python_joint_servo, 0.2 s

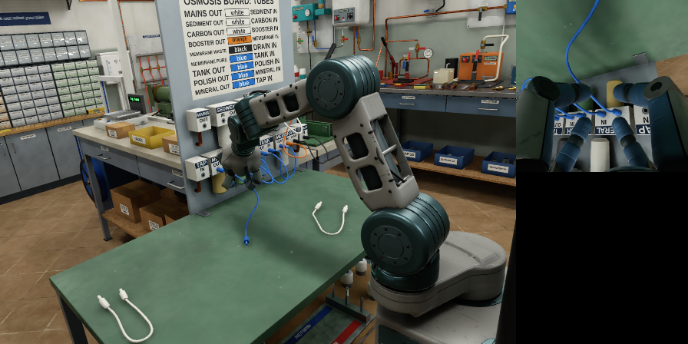R joints -70 69 18 99 24 20 -29, 657 38 167, 61 -37 -70, 79 35 51, 45, tips 0 -32 158, 32 0 158, 0 32 158, -32 0 158. Torso joints 579. Base. Camera -109 712 538, 67 -66 -34, -72 -69 -8
arm.servo_j([-1.226, 1.204, 0.319, 1.735, 0.420, 0.347, -0.514])
arm.gripper.move(0.045)
arm.move_thumb(0.000, -0.032, 0.158)
arm.move_index(0.032, 0.000, 0.158)
arm.move_middle(0.000, 0.032, 0.158)
arm.move_ring(-0.032, 0.000, 0.158)
torso.move(0.579)
base.move(0.000, 0.000, 0.000)

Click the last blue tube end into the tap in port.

arm.servo_j([-1.200, 1.131, 0.341, 1.714, 0.485, 0.433, -0.766])
arm.move_index(0.033, 0.000, 0.158)
